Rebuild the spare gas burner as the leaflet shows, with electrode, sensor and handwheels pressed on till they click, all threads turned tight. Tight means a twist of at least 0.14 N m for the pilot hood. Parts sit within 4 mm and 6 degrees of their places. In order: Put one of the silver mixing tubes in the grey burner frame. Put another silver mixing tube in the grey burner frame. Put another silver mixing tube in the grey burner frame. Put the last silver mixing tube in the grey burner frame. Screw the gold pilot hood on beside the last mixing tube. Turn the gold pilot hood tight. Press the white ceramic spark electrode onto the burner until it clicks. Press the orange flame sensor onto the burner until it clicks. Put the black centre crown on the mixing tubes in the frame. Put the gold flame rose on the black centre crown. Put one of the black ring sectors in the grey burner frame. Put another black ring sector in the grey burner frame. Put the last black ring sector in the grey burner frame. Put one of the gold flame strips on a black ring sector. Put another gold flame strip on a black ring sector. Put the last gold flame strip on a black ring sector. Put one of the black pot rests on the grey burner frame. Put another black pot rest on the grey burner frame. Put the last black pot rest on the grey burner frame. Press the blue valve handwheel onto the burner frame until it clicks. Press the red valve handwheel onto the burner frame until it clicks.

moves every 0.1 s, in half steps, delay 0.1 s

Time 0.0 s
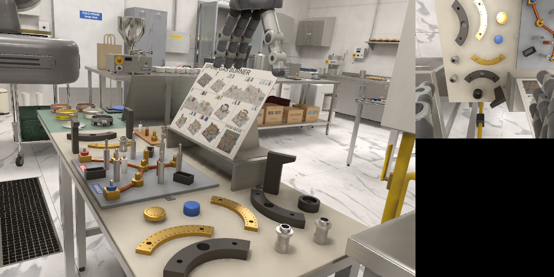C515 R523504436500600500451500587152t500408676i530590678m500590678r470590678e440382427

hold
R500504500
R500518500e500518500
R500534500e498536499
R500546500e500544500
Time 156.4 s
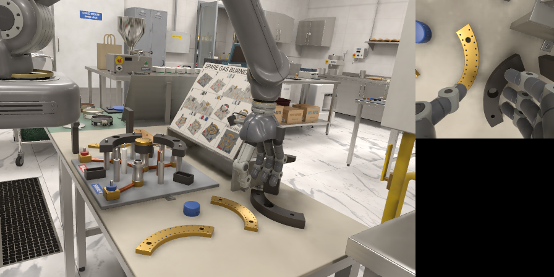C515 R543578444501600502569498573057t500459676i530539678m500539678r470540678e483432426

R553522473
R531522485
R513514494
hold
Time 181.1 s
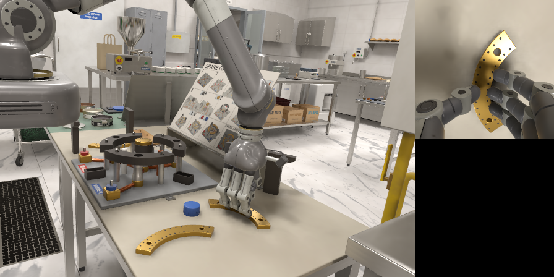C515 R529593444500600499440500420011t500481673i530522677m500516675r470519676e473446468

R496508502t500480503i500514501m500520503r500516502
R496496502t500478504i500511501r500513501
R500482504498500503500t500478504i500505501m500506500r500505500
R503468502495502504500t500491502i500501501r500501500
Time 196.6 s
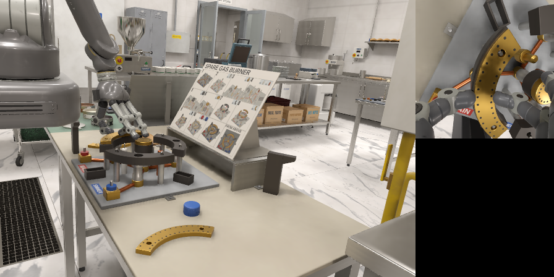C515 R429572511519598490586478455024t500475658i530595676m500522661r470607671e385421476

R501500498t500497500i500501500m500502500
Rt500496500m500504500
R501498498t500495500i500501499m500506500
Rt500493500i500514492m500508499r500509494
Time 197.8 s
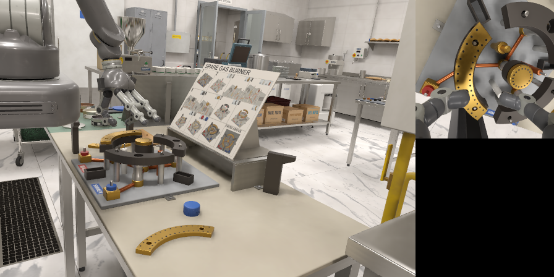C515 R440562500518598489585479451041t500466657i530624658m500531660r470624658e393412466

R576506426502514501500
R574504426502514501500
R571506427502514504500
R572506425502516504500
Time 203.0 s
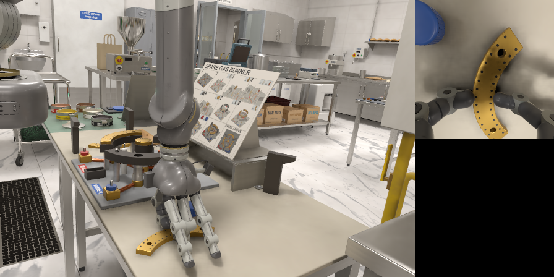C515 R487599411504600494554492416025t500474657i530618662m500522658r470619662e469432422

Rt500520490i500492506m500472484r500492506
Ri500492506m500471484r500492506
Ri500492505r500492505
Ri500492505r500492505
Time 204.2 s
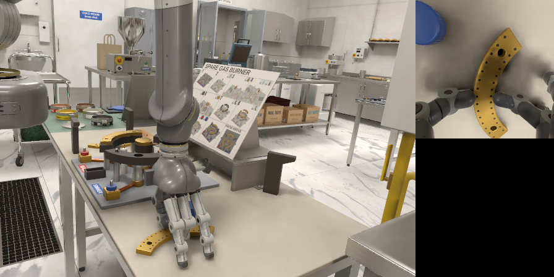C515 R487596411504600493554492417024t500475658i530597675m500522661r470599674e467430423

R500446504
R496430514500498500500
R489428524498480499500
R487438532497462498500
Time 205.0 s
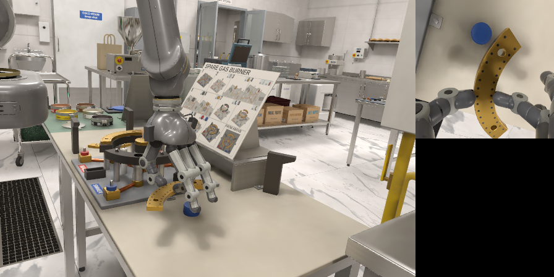C515 R483574422509599495587490451024t500475658i530595676m500522661r470596676e443412430

R484476540499444497500
R483480541499444497500
R484482540499444497500
R481484540499446497500
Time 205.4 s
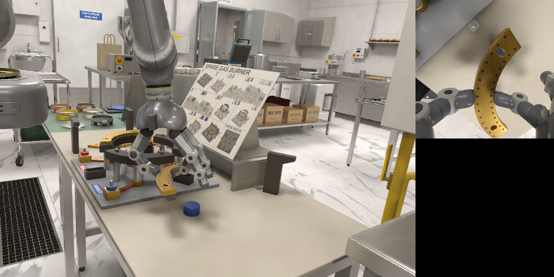C515 R479569432513599499599487499024t500475658i530595676m500522661r470596676e437408429

R483484541502446497500m500470480r500499500
R482486543502444497500
R481488540501444498500
R482490543502444497500
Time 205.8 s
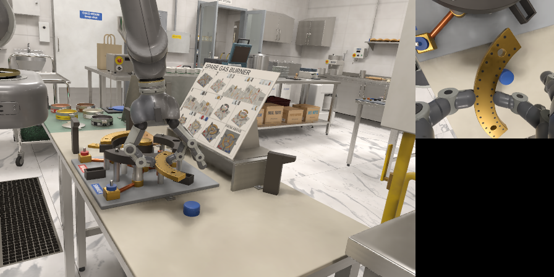C515 R475567441514599505592485536024t500475658i530595676m500522661r470595676e434406426

R483490544502444497500
R483490541503444499500
R483490541503444499500
R485490542504444498500
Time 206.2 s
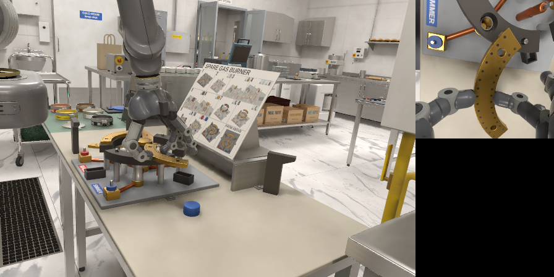C515 R471566451512599512567483572024t500475658i530595676m500522661r470595676e434405421

R483490544506444499500
R483490544506444499500
R485492542506444499500
R483492544504446500500
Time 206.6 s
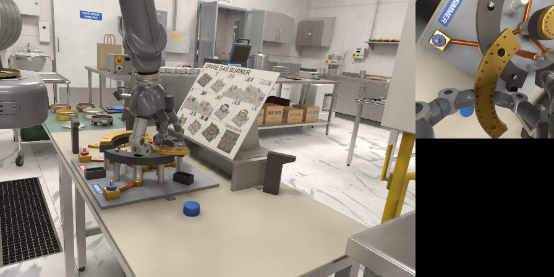C515 R467564461506598519528480594024t500475658i530595676m500522661r470595676e437406416

R482490546504450500500
R481490547504454500500
R483492541502470501500
R489494531502488501500
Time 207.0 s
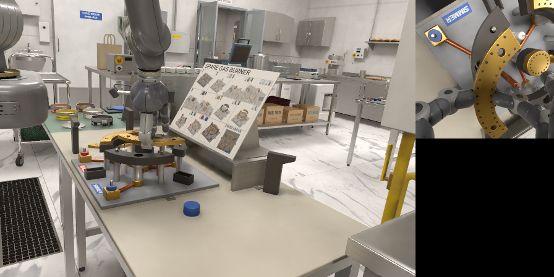C515 R463562471499598522496478598024t500475658i530595676m500522661r470595676e441408414

R492496516
R498496503
hold
hold
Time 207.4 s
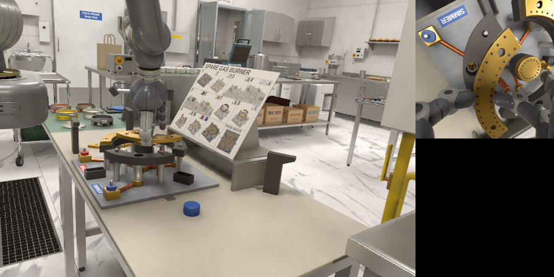C515 R462562473499597522495478597024t500475658i530595676m500522661r470595676e441408415

B499500500
B492500500
B482500500
B478500501
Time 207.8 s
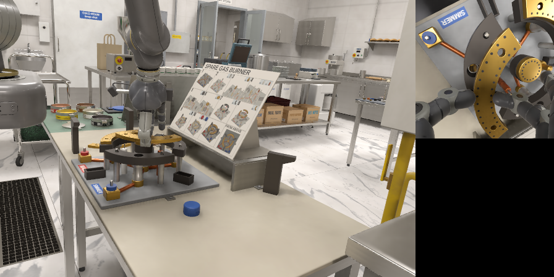C515 R460562471498597522495478597024t500475658i530595676m500522661r470595676e438408413

B485500501
hold
hold
hold
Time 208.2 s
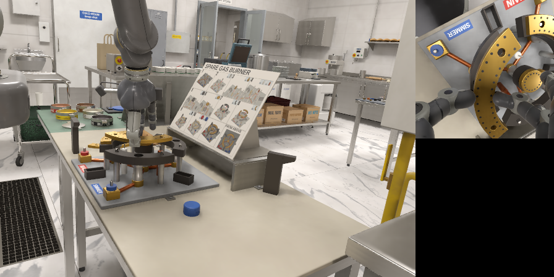C515 R456562469499597522495478597024t500475658i530595676m500522661r470595676e435408411

hold
hold
hold
R500508500
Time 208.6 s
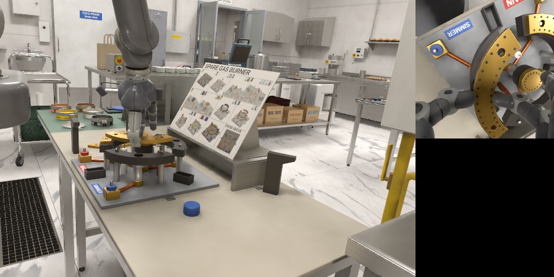C515 R456562469499597522495478597024t500475658i530595676m500522661r470595676e435408411

R500516500
R502520501
R501518498
R498510499
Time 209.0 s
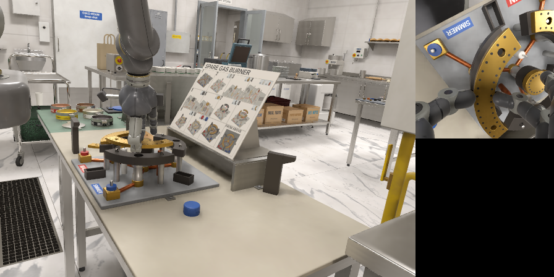C515 R456567469499597522495477597024t500475658i530595676m500522661r470595676e439411414

hold
hold
hold
R500502500
R500506500501502498500
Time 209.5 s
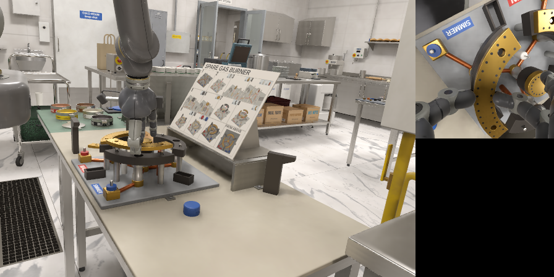C515 R456567469499597522495478597024t500475658i530595676m500522661r470595676e439411415

R499508502
R500508500
R500506500
R500506500
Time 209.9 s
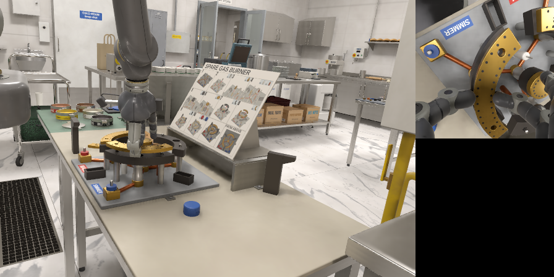C515 R456570469500597523496477597024t500475658i530595676m500522661r470595676e440412417

R500506500
R500508500
R500508500
R498506499
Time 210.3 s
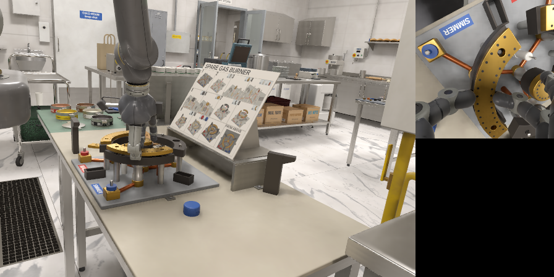C515 R456572469499597523496477597024t500475658i530595676m500522661r470595676e442413418

Rt500518490m500469479
R500502500
hold
hold
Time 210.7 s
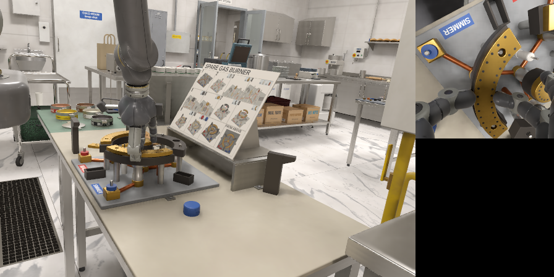C515 R456572469500597523496477597024t500475658i530595676m500522661r470595676e442413419

R500506500500500500500t500509496m500483491
Rt500500499m500499500
Rt500498500m500501500
R500504500t500497500m500503500
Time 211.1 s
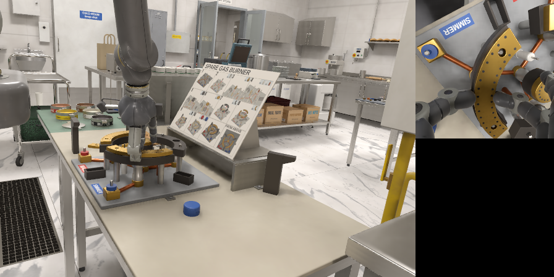C515 R456572470500597522496478597025t500474657i530595676m500523661r470595676e442414419

Rt500495501m500504501
R498500499t500491502i500508496m500509501r500509496
Rt500490502i500510495m500509500r500519490
R500496500t500491502i500517490m500506499r500523486
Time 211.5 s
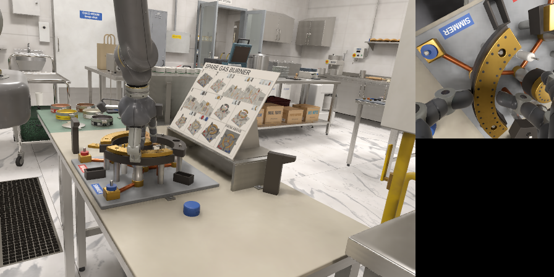C515 R456572469500597522496478597039t500468658i530601674m500530661r470603673e442414419

R501484498t500497500i500516490m500501499r500518487
R500468500t500501499i500516489r500511491
R493444510t500503499i500513490r500507494
R486430525500498500500i500509493r500505496
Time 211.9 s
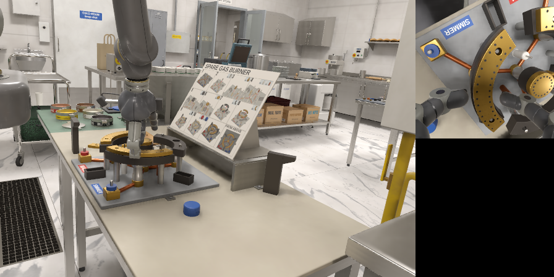C515 R455563471500597523496477597042t500466658i530621660m500532660r470622659e436409414

R471450553497494501500
R457480577497490501500
R450502592496488502500
R450510592494486501500
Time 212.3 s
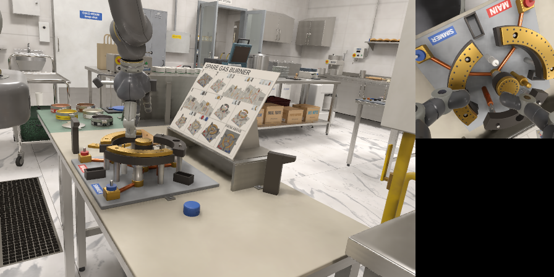C515 R446559488498598519488480597041t500467658i530624657m500532660r470624657e430407422

R450512589496484500500
R448512591497484498500
R449512591497486498500e497526567
R449512591496486500500e498528565
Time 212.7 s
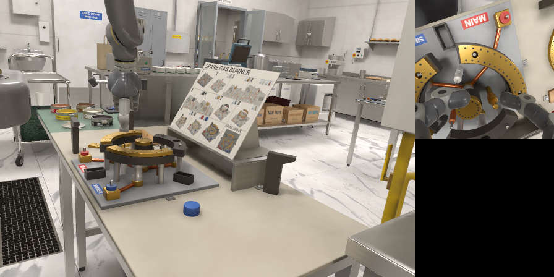C515 R434562508496599515477484596041t500467658i530624657m500532660r470624657e429412439

R450512589497484501500
R448512591498484499500
R450512589497484498500
R450512589497484498500
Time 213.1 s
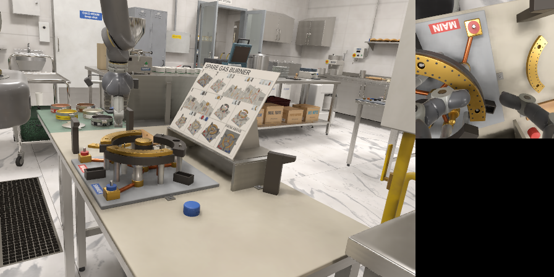C515 R424564526495599512466487593041t500467658i530624657m500532660r470624657e427420454

R451512590497486498500
R451514590497486498500
R451524587498486499500i500500499
R452536581499486497500
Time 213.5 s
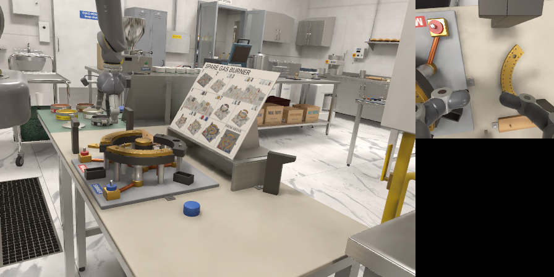C515 R413568546495600507456491589041t500467658i530624658m500532660r470624657e423431469

R462552566499490497500i500501499
R473564549501494498500
R485560526
R495542511
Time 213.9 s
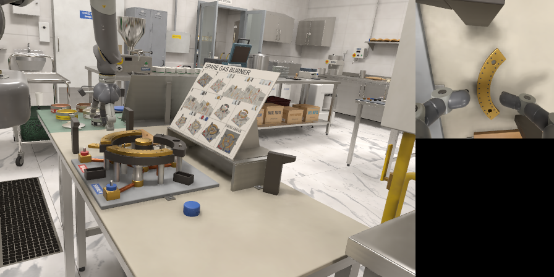C515 R407581557496600506451493587041t500467658i530625656m500532660r470624657e419445481

R499520502
hold
hold
hold
